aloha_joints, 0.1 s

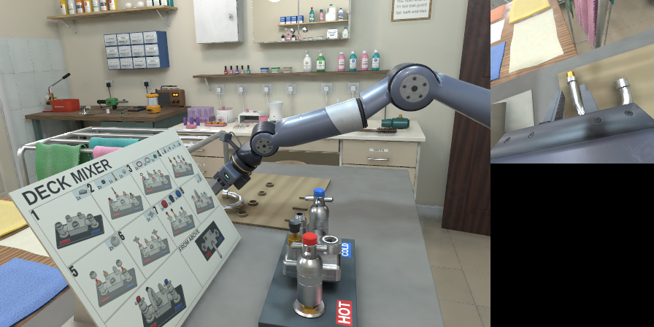R joints -10 77 28 -15 32 21, 873 112 61, 70 -1 -71, -2 -100 -1, 32. Torso joints 529. Base. Camera 446 941 416, 35 -89 -28, -93 -35 -4
[-0.172, 1.338, 0.493, -0.255, 0.552, 0.361, 0.29, 0.529, 0.000, 0.000, 0.000]

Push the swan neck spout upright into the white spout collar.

[-0.173, 1.341, 0.503, -0.266, 0.538, 0.369, 0.29, 0.529, 0.000, 0.000, 0.000]
